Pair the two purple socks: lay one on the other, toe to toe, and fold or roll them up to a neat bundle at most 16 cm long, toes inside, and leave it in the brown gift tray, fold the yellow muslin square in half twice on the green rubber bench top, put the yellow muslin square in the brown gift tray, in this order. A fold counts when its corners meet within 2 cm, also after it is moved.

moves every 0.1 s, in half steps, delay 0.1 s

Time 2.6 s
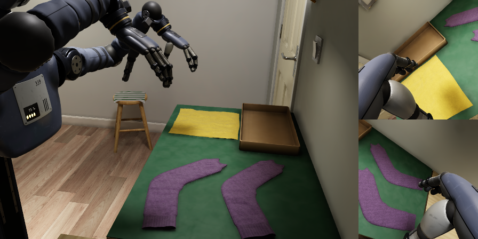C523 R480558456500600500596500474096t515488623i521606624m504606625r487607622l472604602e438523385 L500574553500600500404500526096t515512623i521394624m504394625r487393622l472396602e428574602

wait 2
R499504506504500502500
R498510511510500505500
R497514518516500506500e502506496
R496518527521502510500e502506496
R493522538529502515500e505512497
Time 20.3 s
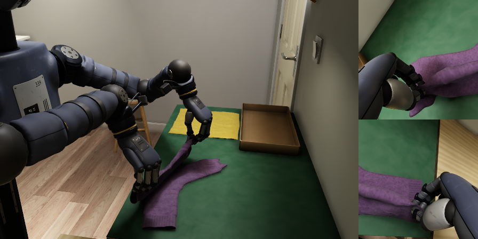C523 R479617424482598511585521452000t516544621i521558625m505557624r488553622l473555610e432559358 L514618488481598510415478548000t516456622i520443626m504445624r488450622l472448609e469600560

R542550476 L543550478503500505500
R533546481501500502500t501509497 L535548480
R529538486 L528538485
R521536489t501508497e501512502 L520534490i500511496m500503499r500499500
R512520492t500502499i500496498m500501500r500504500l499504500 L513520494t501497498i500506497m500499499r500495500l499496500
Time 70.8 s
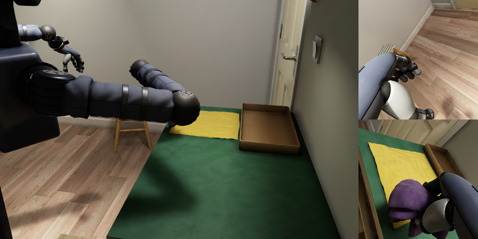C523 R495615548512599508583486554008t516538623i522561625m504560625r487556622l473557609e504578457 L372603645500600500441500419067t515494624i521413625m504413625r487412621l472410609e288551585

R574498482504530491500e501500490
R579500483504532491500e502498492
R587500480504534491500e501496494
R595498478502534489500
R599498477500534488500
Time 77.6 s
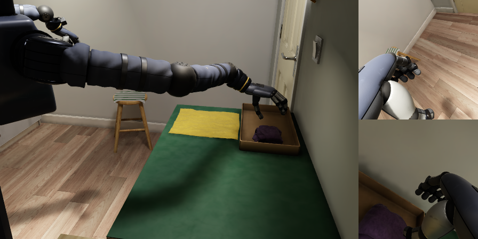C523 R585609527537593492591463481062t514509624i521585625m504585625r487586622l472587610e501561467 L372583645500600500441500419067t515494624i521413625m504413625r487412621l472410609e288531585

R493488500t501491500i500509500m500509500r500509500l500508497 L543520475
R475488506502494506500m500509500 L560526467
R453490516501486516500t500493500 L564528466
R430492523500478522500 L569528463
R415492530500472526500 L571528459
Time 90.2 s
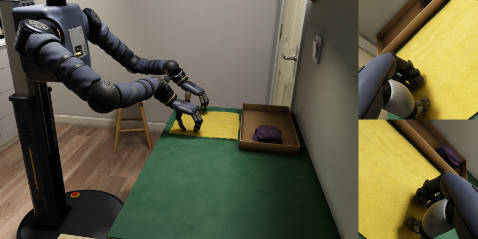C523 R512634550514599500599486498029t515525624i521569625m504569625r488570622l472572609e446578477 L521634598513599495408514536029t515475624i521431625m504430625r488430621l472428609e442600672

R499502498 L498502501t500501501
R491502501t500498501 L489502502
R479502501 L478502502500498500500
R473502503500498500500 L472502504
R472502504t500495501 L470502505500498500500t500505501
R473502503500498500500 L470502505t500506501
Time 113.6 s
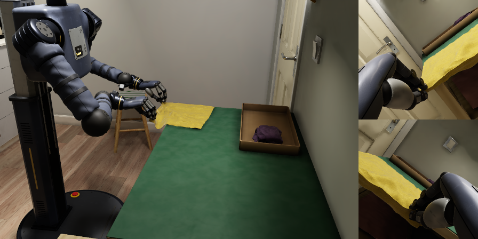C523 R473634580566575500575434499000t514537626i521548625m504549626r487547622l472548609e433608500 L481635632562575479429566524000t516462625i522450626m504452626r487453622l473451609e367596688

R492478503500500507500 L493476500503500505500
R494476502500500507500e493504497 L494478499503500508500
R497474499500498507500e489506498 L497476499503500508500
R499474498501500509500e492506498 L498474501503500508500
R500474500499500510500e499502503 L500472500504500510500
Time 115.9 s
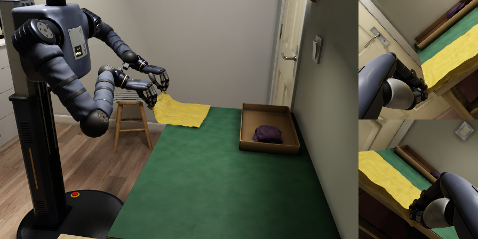C523 R473619580541591500591459497000t514537626i521548625m504549626r487547622l472548609e431610503 L483619631539591486414542528000t516462625i522449626m504451626r487453622l473451609e400566711

R525482491504506528500 L539482490507500529500
R530484491504506528500 L541484486507500529500
R539486490504506528500 L547484484507500529500
R546486487505506530500e526484514 L550484482505500530500
R551488484505506530500e529480512 L553484483505500530500
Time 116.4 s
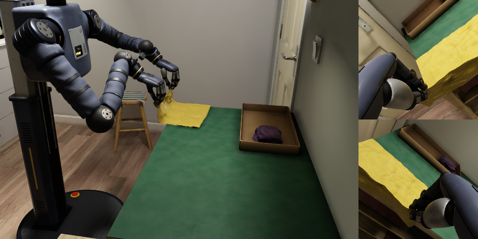C523 R481615578515599502599485491000t514538626i521548625m504549626r487547622l472548609e434608507 L494616628513599493406515529000t516462625i522449626m504451626r487453622l473451609e416574706

R555488482505506530500e534472505 L555488482507498529500
R558494482507506529500e541458493 L558492480507498529500
R562500482509506530500e546448483 L562498482506498532500
R565510480509508530500e543448482 L566510481506498532500
R569518478509510530500e540448484 L570520479505498530500
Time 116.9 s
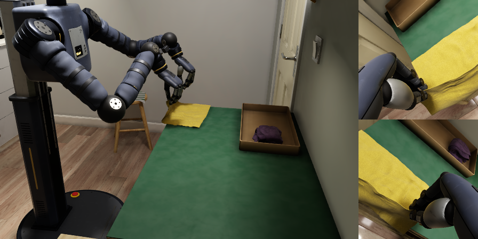C523 R495614573486599508598515486000t514538626i521548625m504549626r487547622l472548609e445599507 L509614623484599498405485528000t515462625i522449626m504451626r487453622l473451609e439584691

R569528478508510528500e536448486 L571528478506496527500
R567534479508510523500e531450490 L569534482506496525500
R563544479507510519500e523466502 L563544484504496521500
R559552481508508516500 L559552484501496516500
R548558486505506511500 L551558487501498509500
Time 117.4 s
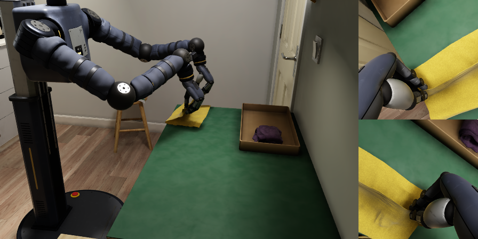C523 R512623568465592518590538479000t514538625i521548625m503549626r487547622l472548609e454586505 L526623618460592501411461525000t515462625i522449626m504451626r487453622l473451609e458585671

R537558488503506505500 L543558489500498504500
R523540492 L525540494
L509514499
hold
hold
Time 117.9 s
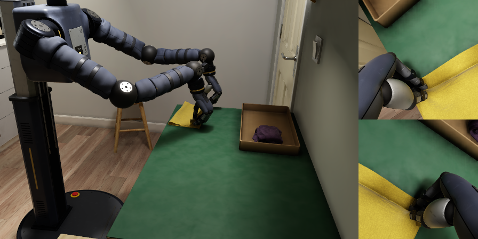C523 R520633566462590521587543477000t514538625i521548625m503549626r487547622l472548609e454586509 L533633616457590501412458524000t515462625i522449626m504451626r487453622l473451609e463585660

hold
hold
Rt502512496i499495498m501496498r500501500l500501500 Lt500489496i499507497m500503498r500499500l499499500
Rt502505498i500504501m500503499r500507500l498507501 Lt500496498i499500499m500496499r499493500l499494501
Rt501495499i500512501m500514501r500512501l499514501 Lt500505499i499490501m500489500r500487501l499486501
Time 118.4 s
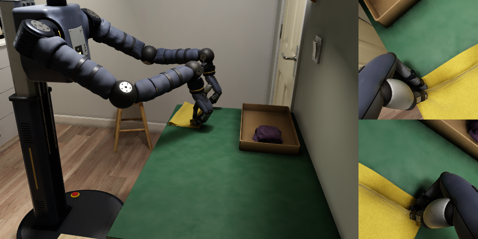C523 R519633566462590521588542477000t514538625i521548625m504549626r487548622l472549610e454586509 L533633616457590501412458524000t515463625i522450625m503451626r487453622l472450609e463585661

Rt501491499i500515500m500512500r500513500l500515500 Lt500508499i500483501m501485500r500486500l500484500
Rt501490499i500515500m500512499 Lt500509500i500483500m500488500r501491499
Rt500494500i500509500r500508499l501506499 Lt500506500i500491498m500493500r500492499l501494499
Ri500503500l501504499 Lt500502500r500495500
hold
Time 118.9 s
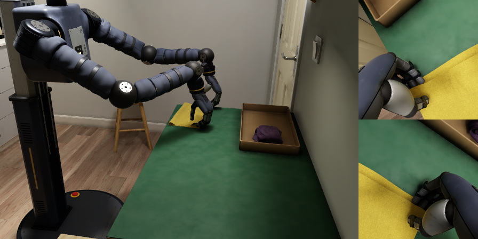C523 R519633566462590521588542477022t515529624i521566626m504565625r487564622l472566609e454586509 L533633616457590501412458524022t515472624i521434625m504435625r487436621l472433609e463585661

R504496500500500496500t500494500i500505500m500506500r500506500l500506500 L503494498498500497500t500506500i500495500m500494500r500494500l500494500
R518482495498500485500t500493500i500507500m500507500r500507500l500507500 L516480495496500486500t500507500i500493500m500493500r500493500l500493500
R522470493495500477500 L523470495495500477500l500494500
R513464494494500475500 L514466496494502475500
R492464491492500477500 L498468501493506478500
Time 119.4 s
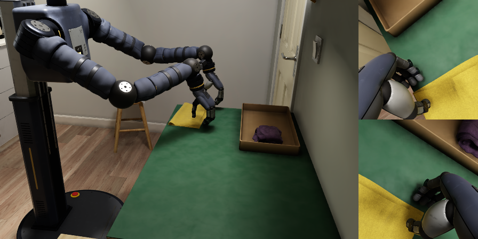C523 R523629565473594519592531476035t515522624i521572625m504572625r487572621l472574609e454586508 L537629615468595498408469525035t515478624i521428625m504428625r487428621l473426609e462585662

R468460483490496480500 L479470504494518480500
R443458474491492482500 L463470509495530482500
R425458465490490485500e474504429 L452470510497540481500
R415462457490490488500 L444474512496546483500
R412466454490490488500 L442478513498550485500
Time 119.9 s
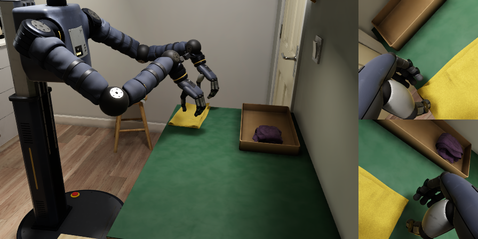C523 R511618558490599509597512479036t515522624i521572625m504572625r487573621l472574609e450587494 L529621617486599499414488549036t515479624i521427625m504428625r487427621l473425609e454587674

R410472455491488489500 L443480515498550485500
R410476455491488489500 L442486513496550486500
R412482454492488491500 L443490515496548486500
R417488456492490491500e456494438 L448496514494544487500
R421494458495490492500t500499500i500501500m500501500r500501500l500501500e452492440 L450498515491540489500i500501500
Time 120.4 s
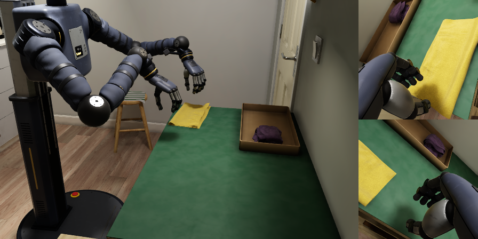C523 R488611545501600501599499489036t515522624i521572625m504572625r487573621l472574609e439588476 L514617621501600500443500582036t515479624i521427625m504428625r487427621l473425609e442585688

R425496460496490490500e446494442 L452502514487540491500
R426498462497490492500t500498500i500501500m500501500r500501500l500502500e441492445 L455504515484540494500t500499500m500501500r500501500l500501500
R436500467497492492500i500501500r500501500e446490452 L455504515482540495500
R464502480 L463504512483534496500
L481504507490518499500
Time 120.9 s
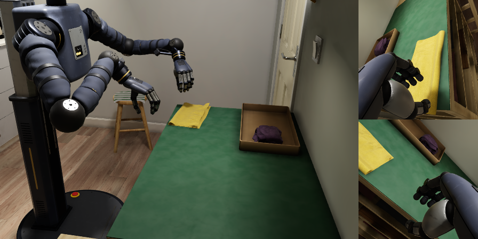C523 R469610536510599498599490497039t514520624i521574626m504573625r487574621l472576609e424586461 L502617624506599485478516596035t515478624i521428625m504428625r487428621l472426609e432583696

hold
hold
hold
Rt501499500i500501500m500502500r500501500l500501500 L488500503497510499500i500501500
L480502506493516500500
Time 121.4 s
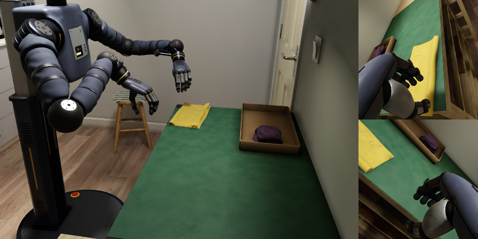C523 R469611535510600498599490497039t515520624i521574626m504574625r487574621l472577609e423586460 L500617624505598482483519597034t515478624i521428625m504429625r487428621l472426609e430583697

Rt500499500 L487502506496512500500
R500500500
hold
L499500498
hold
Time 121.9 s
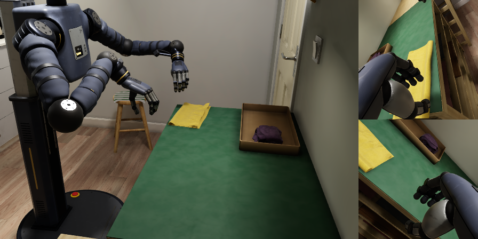C523 R469611535510600498599490497041t515519624i521575626m503575625r487575622l472577609e423586460 L498618625503598479490522597034t515478624i521429625m504429625r487428621l472426609e429583697

hold
L494500502496504500500
L490502504496508500500
hold
L498500501498502501500
hold
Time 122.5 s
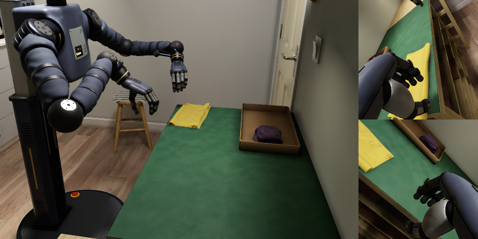C523 R469611535510600498599490497041t515519624i521575626m503575625r487575622l472577609e423586460 L497618625502597477493523597034t515478624i521429625m504429625r487428621l472426609e428583697

hold
B501500499
B509500497
B524500494
L506502498 B539500491
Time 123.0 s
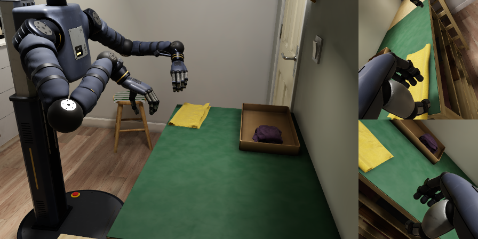C523 R469610535510599498599490497042t515519624i521575626m503575625r487575622l472577609e424586460 L497618625502597476494524597034t515478624i521429625m504429625r487428621l472426609e430584697

B549499488
B551499487
B545500490
B533500494
B517500496
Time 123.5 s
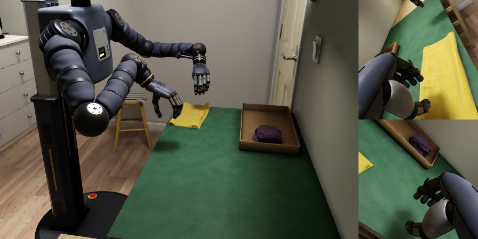C523 R493611528509600498599491493042t515519624i521575626m503575625r487575622l472577609e443586455 L524618616500597476497524597034t515478624i521429625m504429625r487428621l472426609e458584691

hold
hold
hold
hold
hold
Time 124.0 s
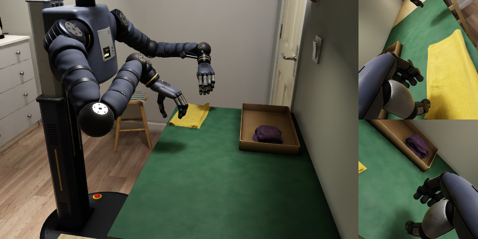C523 R495610527510600498599490492042t515519624i521575626m503575625r487575622l472577609e446586454 L527618615501597476498524597034t515478624i521429625m504429625r487428621l472426609e463584690

hold
hold
hold
hold
L475514494504510500500t500499500i500501500m500501500r500501500l500501500
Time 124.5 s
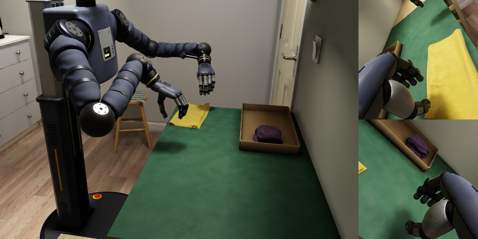C523 R496610527509600498599490492042t515519624i521575626m503575625r487575622l472577609e446586454 L528618615501597476498524597034t515478624i521429625m504429625r487428621l472426609e463584690

L448528488512520500500t500497500r500502500l500502500
L435534487514524500500t501493499i500504499m500502499
L439530489513522499500t500499500i500501500m500501500
L462518493509514499500t500496500i500503500m500502500
L488506496503506501500t499502501i500499501m500500501
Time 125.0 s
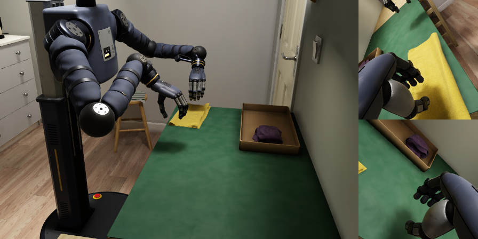C523 R496611527509600498599490492042t515519624i521575626m503575625r487575622l472577609e446586454 L516624613498599485513515598027t516473624i521432625m504430625r487430621l472428609e461584691

L499500498i500499500
L500500500t500503500
L500504500
L500524500
L500544500
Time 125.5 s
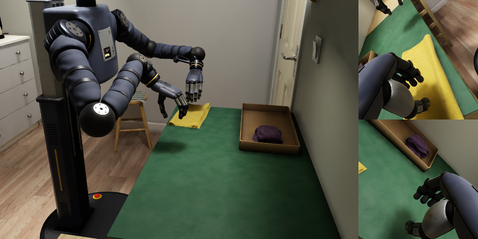C523 R496611527509600498599490492042t515519624i521575626m503575625r487575622l472577609e446586454 L514625613498599486516514598030t515475624i521431625m504430626r487430621l472428609e461584691

L498544501
L500532500
L500516500
hold
Lm500500499
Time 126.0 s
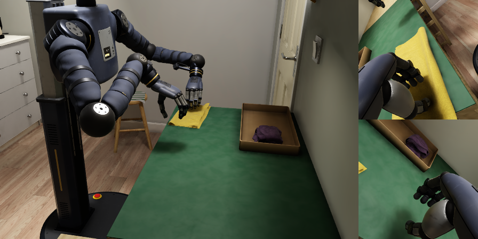C523 R496611527509600498599490492042t515519624i521575626m503575625r487575622l472577609e446586454 L514634613498599486516514598030t515476624i521431625m504430626r487430621l472428609e460587690

hold
hold
L502502506
L501500513
L502500518
L504500517t500501501
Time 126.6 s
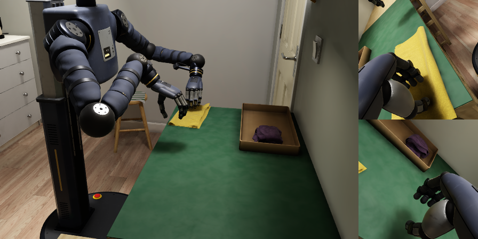C523 R496611527509600498599490492042t515519624i521575626m503575625r487575622l472577609e446586454 L514634615498599486516514598029t515475624i521431625m504430625r487430621l472428609e460587690

hold
hold
Lt499503500
hold
hold
L500502496
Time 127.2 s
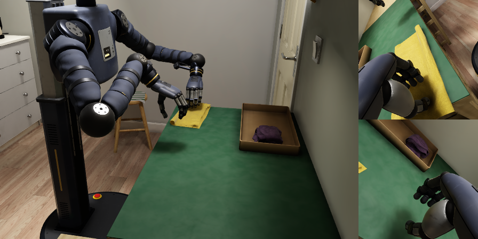C523 R496611527509600498599490492042t515519624i521575626m503575625r487575622l472577609e446586454 L515634616498599486516514598029t515475624i521431625m504430625r487430621l472428609e459586691

L498502489
L498502485t500502500
L496502483
L498504489
Lt501498500
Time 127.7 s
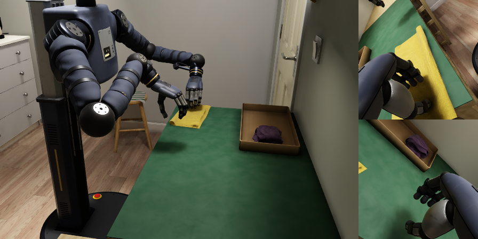C523 R496611527509600498599490492042t515519624i521575626m503575625r487575622l472577609e446586454 L514634614498599487516514598033t514478624i521431625m504430625r487430621l472428609e460587690

hold
Lt501497500
L499500498t501501500i500495500m500496500r500496500l500496500
L500480500
L500462504t501504500i500495500m500496500r500495500l500496500
L502466511496500500500t500503500
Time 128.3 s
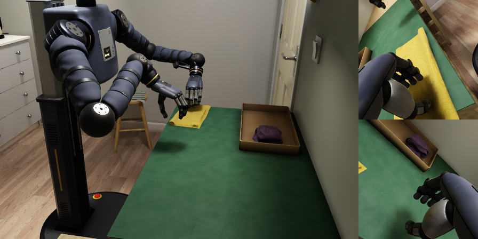C523 R496611527509600498599490492042t515519624i521575626m503575625r487575622l472577609e446586454 L514631613498599486516514598038t515479624i521427625m504427625r487427621l472424609e460586690

L501484516491500501500i500498500m500498500r500498500l500498500
L501498528481500503500
L500504540468500506500t500501500m500498500r500499500l500498500
L499510550456500509500
L499514555449500509500
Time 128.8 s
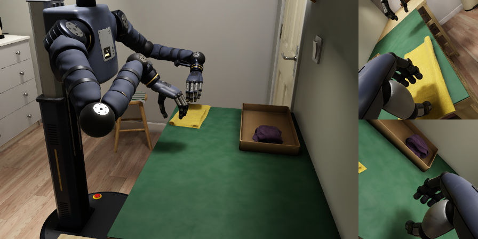C523 R496611527509600498599490492042t515519624i521575626m503575625r487575622l472577609e446586454 L514628620495595468515532593043t515482624i521424625m504424625r487424621l472422609e456584693

L500518557446500508500
L500518552450500508500
L500512531470500505500
L498504508489502502500
L499500498
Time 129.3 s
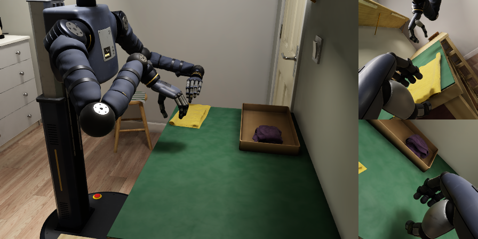C523 R496611527509600498599490492042t515519624i521575626m503575625r487575622l472577609e446586454 L514631631490575434512566574044t515482624i521424625m504423625r487424621l472421609e451592690

hold
L499504498t500499500r500501500l500501500
L495520496i500501500m500501500e499502498
L491534489e498508494
L493528481
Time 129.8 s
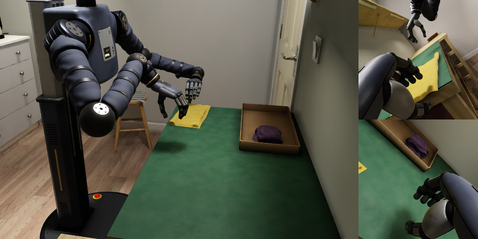C523 R496611527509600498599490492042t515519624i521575626m503575625r487575622l472577609e446586454 L513634630489575435512566574043t515481624i521425625m504424625r487424621l472422609e451593689

L494518475
L496506474
L496498479t500498500i500503500m500503500r500503500l500503500
L498492489t500496499i500501500m500501500
L500490500t500497500i500502500m500502500r500503500l500503500
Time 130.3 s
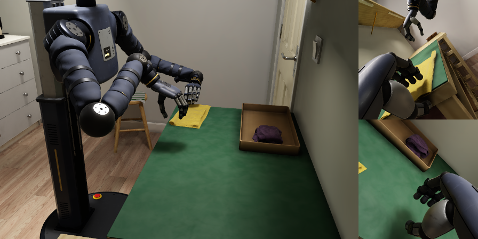C523 R496611527509600498599490492042t515519624i521575626m503575625r487575622l472577609e446586454 L512637624489575435513566574039t516480624i521426625m504426625r487426621l472424609e451596687

L500490504t500499500m501500500r500504500l500505500
L500490504t500495500i500503500m500501500r500504500
L499490503t500492499i500504500m500502500
L499492503t499498500i500502500m500503500r500503500l500503500
L501494502t499502500i500504500m500504500r500504500l500504500
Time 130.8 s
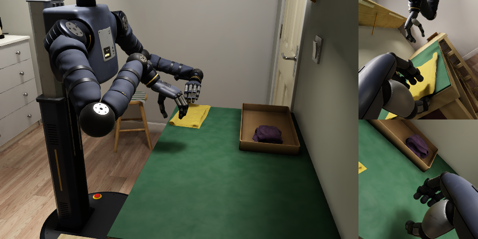C523 R496611527509600498599490492042t515519624i521575626m503575625r487575622l472577609e446586454 L512634625489575435513566574030t515474624i521430625m504428625r487431621l472429609e450594688

L501494502i500504500m500504500
Li500504500m500504500
Li500503500m500504500
Lt500498500i500501500m500499500r500503500l501503500
Lt501493499i500502499m500500499
Lt500495500i500503500m500504500
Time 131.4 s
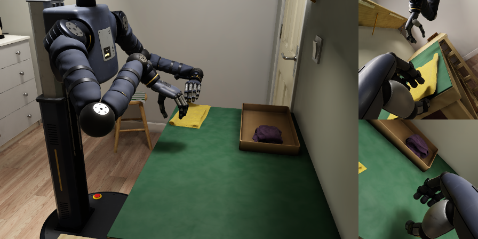C523 R496611527509600498599490492042t515519624i521575626m503575625r487575622l472577609e446586454 L512633625489575435513566574027t515476624i521435625m504433625r487436621l472434609e450594689

Lt500496501m500504501l500501500
Lt500498501m500503501
Li500499500m500500501r500501500l500501500
Lt500495499i500503500m500502500r500506500l500505500
Lt501491498i500506499m500503499l500505500
